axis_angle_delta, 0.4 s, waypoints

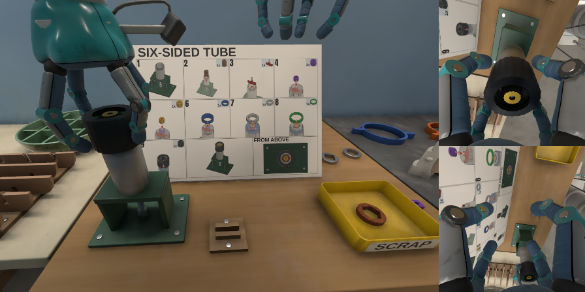R 439 -220 293, -1 0 -100, -66 75 1, 63, tips 0 -38 123, 38 0 123, 0 38 123, -38 0 123. L 400 45 186, 0 0 -100, -68 -73 0, 66, tips 0 40 123, 40 0 123, 0 -40 123, -40 0 123. Base. Head -16 32. Camera 163 -25 289, 81 -23 -53, -28 -96 0

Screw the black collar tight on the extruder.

right position: 0.0 0.0 0.0; gripper: 6.2; thumb: 0.0 0.0 0.0; index: 0.0 0.0 0.0; middle: 0.0 0.0 0.0; ring: 0.0 0.0 0.0
left position: 0.0 0.0 0.0; rotation: 0.01 0.00 1.00 51.5; gripper: 6.7; thumb: 0.0 0.0 0.0; index: 0.0 0.0 0.0; middle: 0.0 -0.1 0.0; ring: 0.0 0.0 0.0
base: 0.0 0.0 0.0
